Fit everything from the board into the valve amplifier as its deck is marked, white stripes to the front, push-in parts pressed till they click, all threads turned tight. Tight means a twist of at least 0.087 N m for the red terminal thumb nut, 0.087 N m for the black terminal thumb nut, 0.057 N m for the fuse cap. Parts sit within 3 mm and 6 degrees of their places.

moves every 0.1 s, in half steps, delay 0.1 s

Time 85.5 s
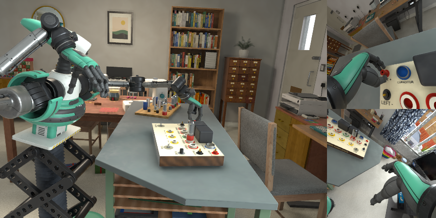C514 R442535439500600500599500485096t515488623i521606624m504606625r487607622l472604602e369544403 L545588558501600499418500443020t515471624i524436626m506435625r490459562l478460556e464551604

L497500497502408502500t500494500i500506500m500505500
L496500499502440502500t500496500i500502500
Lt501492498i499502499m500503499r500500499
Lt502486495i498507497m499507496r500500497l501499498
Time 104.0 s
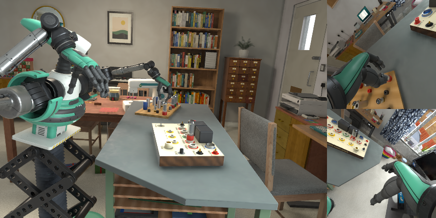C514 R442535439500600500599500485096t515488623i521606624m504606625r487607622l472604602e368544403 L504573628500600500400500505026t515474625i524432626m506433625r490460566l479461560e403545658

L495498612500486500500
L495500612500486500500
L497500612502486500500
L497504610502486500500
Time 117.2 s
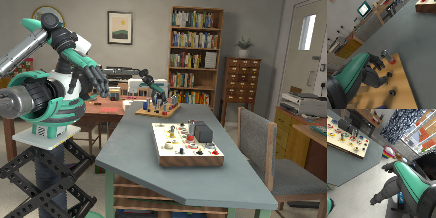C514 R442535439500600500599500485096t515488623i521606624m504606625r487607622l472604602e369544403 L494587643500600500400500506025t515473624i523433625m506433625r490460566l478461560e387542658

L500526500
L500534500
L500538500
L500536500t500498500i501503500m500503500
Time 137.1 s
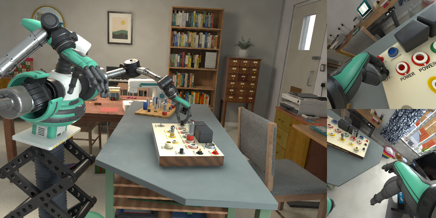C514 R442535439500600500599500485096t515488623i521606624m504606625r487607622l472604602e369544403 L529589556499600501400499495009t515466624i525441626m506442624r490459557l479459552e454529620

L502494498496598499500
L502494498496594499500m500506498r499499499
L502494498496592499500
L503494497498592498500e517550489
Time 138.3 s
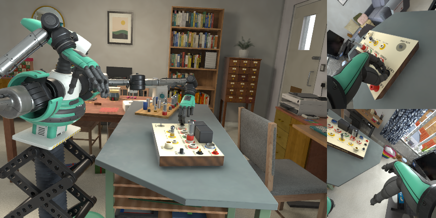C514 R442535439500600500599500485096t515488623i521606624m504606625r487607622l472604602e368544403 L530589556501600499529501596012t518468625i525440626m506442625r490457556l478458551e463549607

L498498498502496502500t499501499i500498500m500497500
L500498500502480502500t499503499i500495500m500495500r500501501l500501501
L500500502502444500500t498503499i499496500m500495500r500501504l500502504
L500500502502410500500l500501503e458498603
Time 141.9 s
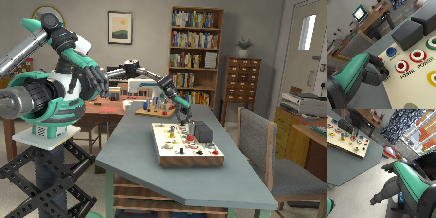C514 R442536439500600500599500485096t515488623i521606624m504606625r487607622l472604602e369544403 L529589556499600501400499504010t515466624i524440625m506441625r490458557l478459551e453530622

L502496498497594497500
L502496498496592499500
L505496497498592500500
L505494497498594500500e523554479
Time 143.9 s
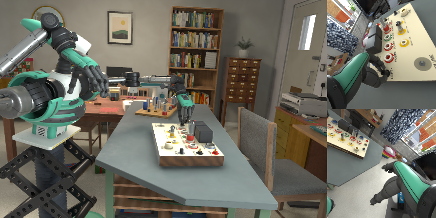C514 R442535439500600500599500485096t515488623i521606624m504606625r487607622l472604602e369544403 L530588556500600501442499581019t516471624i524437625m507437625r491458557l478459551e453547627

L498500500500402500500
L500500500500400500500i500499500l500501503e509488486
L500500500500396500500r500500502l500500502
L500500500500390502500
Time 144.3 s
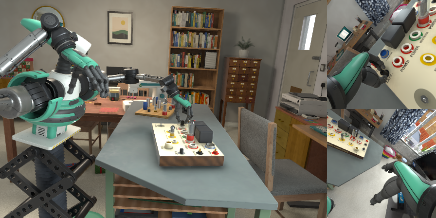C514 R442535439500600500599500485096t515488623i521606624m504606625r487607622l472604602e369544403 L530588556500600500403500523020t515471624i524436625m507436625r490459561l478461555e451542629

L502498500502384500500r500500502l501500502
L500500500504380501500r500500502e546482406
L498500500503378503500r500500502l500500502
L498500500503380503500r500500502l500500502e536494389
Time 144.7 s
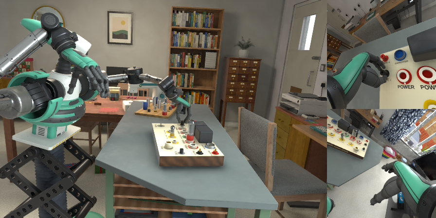C514 R442536439500600500599500485096t515488623i521606624m504606625r487607622l472604602e369544403 L530588556501600499418500442020t515471624i524436625m507435625r490459564l479461558e459540615

L497502497503380505500t500498500i500502500m500502500r500501502e525486381
L496502499503382505500t500497500i500504500m500504500e515470370
L497498497503392503500e504480376
L498494498502434500500t500497500i500504500m500504500
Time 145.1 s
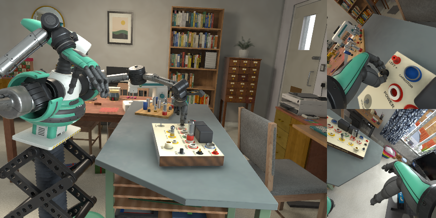C514 R442536439500600500599500485096t515488623i521606624m504606625r487607622l472604602e369544403 L530589556499600500491500400016t515469624i524438625m507438625r490460566l478461559e465536591

L498498498500476500500t500502500i500504500m500504500
Lt500496499i499503499m499503499r500500499
Lt501488497i498505498m499506497r500500497l501500497
L498500498500506500500t502482494i498508497m499508496
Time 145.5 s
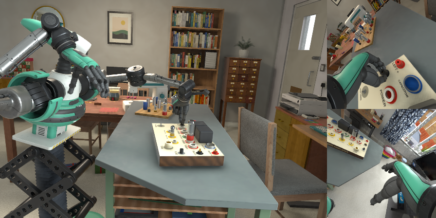C514 R442535439500600500599500485096t515488623i521606624m504606625r487607622l472604602e369544403 L529588556500600500512500401013t515468624i524440625m506440625r490460565l478461559e465536581

L498498500500536500500r500500497
L500498502500568500500t501484494i499510496m500509496r500500497l501499498e493468566
L500498502498582500500l501499498
L500498502498584500500t500484495i498510497r500500497l500500498
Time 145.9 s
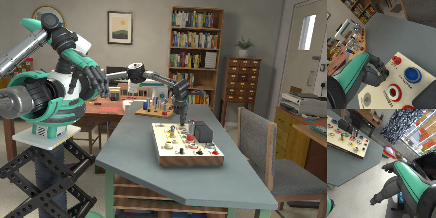C514 R442535439500600500599500485096t515488623i521606624m504606625r487607622l472604602e369544403 L530589556500600500478500402011t516466623i524441625m506440625r490460562l479460556e464533588

L500498502498586500500t500486496i498507498m499507497l500500498e479476583
L500498502498586500500t499489497i499506498m499505498r500499497l500500498
L500498502500584500500l500499498
L502498500498580498500t498487496i499508497r500499498l500499498
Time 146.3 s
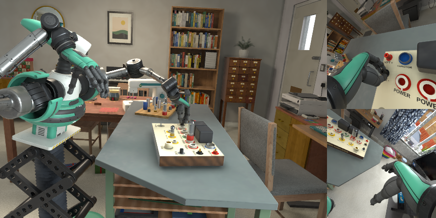C514 R442536439500600500599500485096t515488623i521606624m504606625r487607622l472604602e369544403 L529589556499600500425499434010t517467624i524440625m505442624r490460558l479460553e460528605

L502498500498562498500t497486495i498508497m501505498r500499498e477502554
L502498500498540500500t496484494i498509497l500499499
L502498500500530500500t495484494r499499499
R500500498 L500500498500494500500t493484494m500504498r499498499
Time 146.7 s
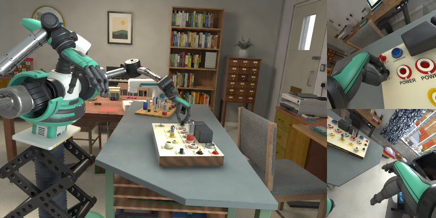C514 R442535439500600500599500485096t515488623i521606624m504606625r487607622l472604602e369544403 L529589557500600500405500470009t520466624i524441625m506444624r490459556l478459551e456529617

Lt492484494
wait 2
Lt492484494
Lt494489496i499507498m500503498
L500498500t498497499i500502499m500501499
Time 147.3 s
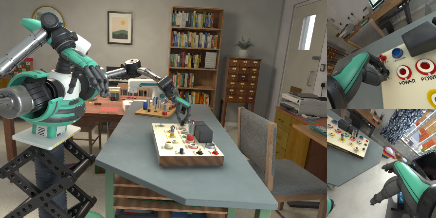C514 R442535439500600500599500485096t515488623i521606624m504606625r487607622l472604602e369544403 L529589556500600500406500465010t520466624i524440625m505443624r490457556l478458551e456529616

Lt500501500i500499500m500499500
Lt500502500i500499500m500498500
L500492500t499502500i500498500m500497500
L500480498t499502500i500498500m500497500
L500466502t500502500i500498500m500497500
L496456518t500501500
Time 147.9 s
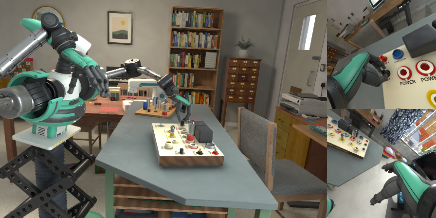C514 R442535439500600500599500485096t515488623i521606624m504606625r487607622l472604602e369544403 L529586556500600500406500465015t519469624i524437625m505440624r490457556l478458551e456529617

L490450537500498500500t498503500i500497500m501495501r500502504l501502502e480480524
L484454562500496500500t497509501i500491500m501490501r500501504l501502505e467482544
L478464585500494500500t497509501m501490501r500502507l500501504
L473476601500492500500t498506500r500500504l500501502
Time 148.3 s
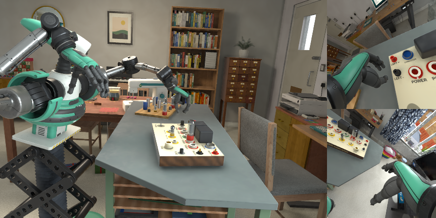C514 R442535439500600500599500485096t515488623i521606624m504606625r487607622l472604602e369544403 L527576566500600500407500463028t517475624i524431625m506432625r490459560l479460554e451525622

L472484604500492500500r500500503l500500502
L474490607502494500500t499501500r500500502
L474492607502494500500r500500502e441522560
L472494606500492502500r500500502l501500502e438524556
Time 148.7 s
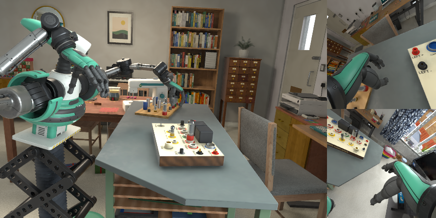C514 R442535439500600500599500485096t515488623i521606624m504606625r487607622l472604602e368544403 L521573589501600500409501458036t516479624i524428625m506427626r490459564l478460557e440529638

L472496606500492502500e437530551
L474498607500492500500r500501501
L474498607502494500500r500501501l500500501
L472498606502494500500
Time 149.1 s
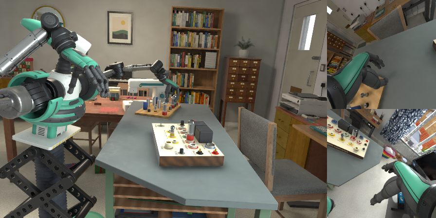C514 R442535439500600500599500485096t515488623i521606624m504606625r487607622l472604602e369544403 L515572611500600499412500453036t515479624i524428625m506427626r490460566l479460558e426536649

L472498606500492500500
L472498606500492500500
L474496607502492500500
L474496607502492500500
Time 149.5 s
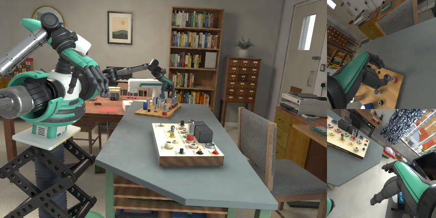C514 R442535439500600500599500485096t515488623i521606624m504606625r487607622l472604602e369544403 L509572634500600500414500449036t515479624i524428625m506427626r490460566l478461559e413545656

L472498606500492500500
L472498606500492500500
L474498607500494500500
L474496607502494500500e475526501
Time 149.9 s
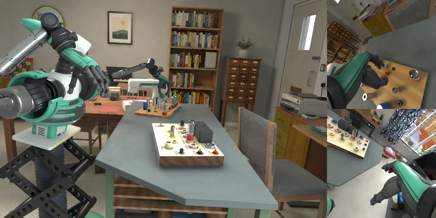C514 R442535439500600500599500485096t515488623i521606624m504606625r487607622l472604602e369544403 L503572657500600499417500444036t515479624i524428625m506427626r490460566l478461559e404552658

L474496607502492500500e482524500
L474498605500492500500
L472500606500492500500
L472504606502492498500
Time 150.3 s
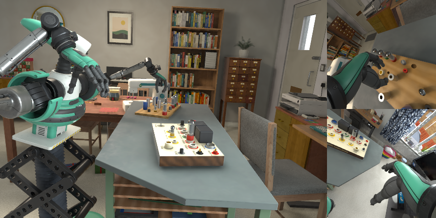C514 R442535439500600500599500485096t515488623i521606624m504606625r487607622l472604602e369544403 L497572680500600499420499440036t515479624i524428625m506427626r490460566l478461559e400556658

L472506604502492498500
L474516603502494500500
L476524595500494500500
L481534576e502506498
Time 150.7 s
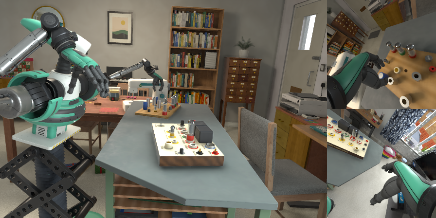C514 R442535439500600500599500485096t515488623i521606624m504606625r487607622l472604602e369544403 L491574703499600499423499436036t515479624i524428625m506427626r490460566l478461559e399556658

L486540552502496498500
L494538527
L498532510
L500516500
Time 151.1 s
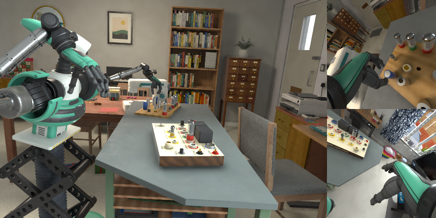C514 R442535439500600500599500485096t515488623i521606624m504606625r487607622l472604602e369544403 L488582712500600500425500434036t515479624i524428625m506427626r490460566l478461559e398557658

L500504498
hold
hold
L500508498
L500516498
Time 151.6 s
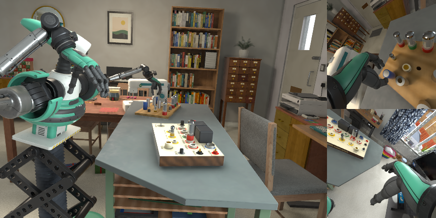C514 R442535439500600500599500485096t515488623i521606624m504606625r487607622l472604602e369544403 L488584712500600500425500434036t515479624i524428625m506427626r490460566l478461559e398558658

L500526498
L500532500t500497500i500503500m500503500
L500528500t500495500i500505500m500506500
L500518500t500495500
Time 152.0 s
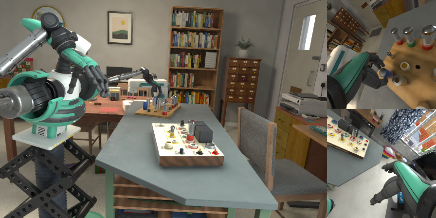C514 R442535439500600500599500485096t515488623i521606624m504606625r487607622l472604602e369544403 L488590712500600500425500434033t515478624i524429625m506429626r490460566l478461559e397559658

L500510500t500495500i500505500m500506500
Lt499495500i500505500m500505500
Lt500493498i499503499m500503498r500500499
Lt502480494i498508498m500509496r500500497l501500498
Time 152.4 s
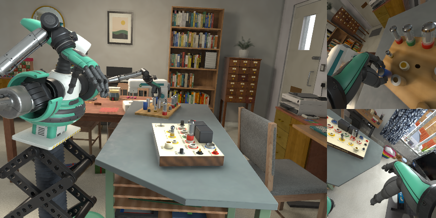C514 R442535439500600500599500485096t515488623i521606624m504606625r487607622l472604602e369544403 L488591712500600500425501434025t515474625i524434626m506434626r490460566l478461559e396559658

Lt503469487i498514495m499515493
L500502500t503467487i498516495m499516493r500500497l501500497
L500500500t503467486i498517494m499518492r500500497
L500486500t503468487r500500497l500500498
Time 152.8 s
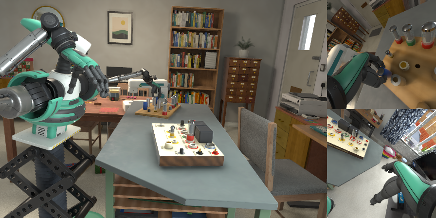C514 R442535439500600500599500485096t515488623i521606624m504606625r487607622l472604602e369544403 L488592712500600500425500434022t516471624i524434625m506434625r490460563l479460556e396559658

L500468498i497517494r500500497l500500498
L502444490t503469488m500517493r500500497l500499498
L506426481500502500500t503470488i497515495m500516493l500499498
L513418462500506500500t503471489m500516494r500499498l500499498e520486501
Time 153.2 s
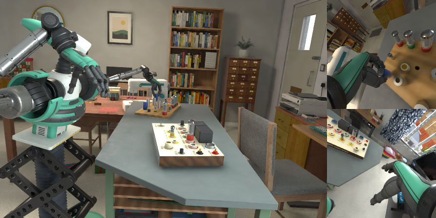C514 R442535439500600500599500485096t515488623i521606624m504606625r487607622l472604602e369544403 L489583711500600500425500434022t515472624i524435625m506434625r490460559l479460554e397558658

L519422443500510502500t503472489m500515494r500499498l500499498e521488499
L526434424500512502500i498515495
L531450411500512500500t502473490i498514496r500499499l500499499
L532470403500514500500
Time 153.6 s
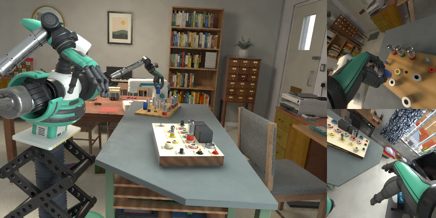C514 R442535439500600500599500485096t515488623i521606624m504606625r487607622l472604602e369544403 L493568697500600500420500440022t516472624i524434625m506434625r490459557l478459552e401555658

L533482399498516500500
L536492397498516502500t502474490m499514494r499499499
L536498395500516502500t502475491i498513496
L534502397500516500500m499514495r500499499
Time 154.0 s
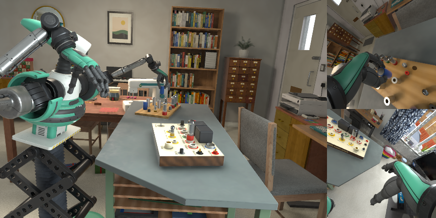C514 R442535439500600500599500485096t515488623i521606624m504606625r487607622l472604602e369544403 L501565676500600500414500449022t516472624i524434625m506434625r490458556l478458551e403553658

L534502397498516500500m500513495r500499499
L534502397498514500500t502476492
L536502397498514500500
L536502397500516500500
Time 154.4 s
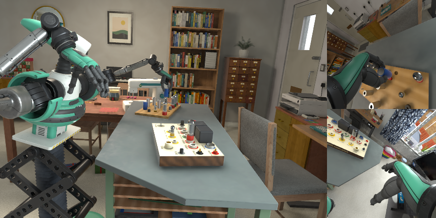C514 R442535439500600500599500485096t515488623i521606624m504606625r487607622l472604602e369544403 L508565653500600500409500459022t516472624i524434625m506434625r490457556l478458551e407549657

L534500395500516500500
L534502397498516500500e541468483
L534502397498516500500e542462479
L534500397500514500500
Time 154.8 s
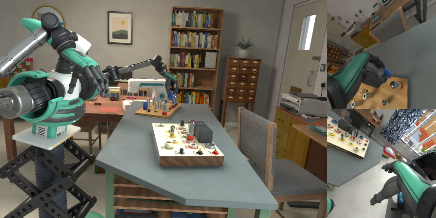C514 R442535439500600500599500485096t515488623i521606624m504606625r487607622l472604602e369544403 L516566631500600500405500470022t516472624i524435625m506434625r490457556l478458551e416543655

L534502397500514500500
L536502397498516500500
L536502397498516498500
L534500397498516500500e553466459
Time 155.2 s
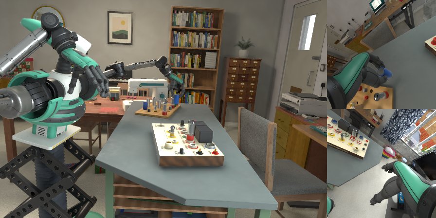C514 R442535439500600500599500485096t515488623i521606624m504606625r487607622l472604602e369544403 L524566609500600500402500481022t516472624i524435625m506434625r490457556l478458551e427535649

L534502397500516500500e554466453
L536500397500514498500e553470448
L534502397498514498500e554478445
L534502397498516500500e553484440
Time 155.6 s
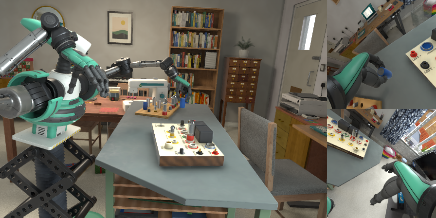C514 R442535439500600500599500485096t515488623i521606624m504606625r487607622l472604602e368544403 L532567587500600500400500492022t516472624i524435625m506434625r490457556l478458551e439528639

L534502397498516500500e552484434
L534504397500514500500
L534506397500514498500
L533514401498516498500
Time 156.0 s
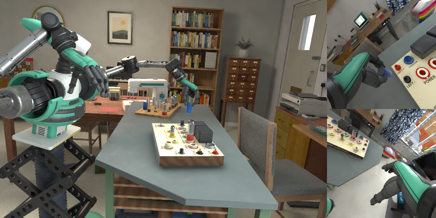C514 R442535439500600500599500485096t515488623i521606624m504606625r487607622l472604602e369544403 L539568565499600500400499503022t516472624i524435625m506434625r490457556l478458551e450525624

L532518405498514500500
L526524422500512500500e529508435
L520528439500510498500e519508451
L512532466e512510474
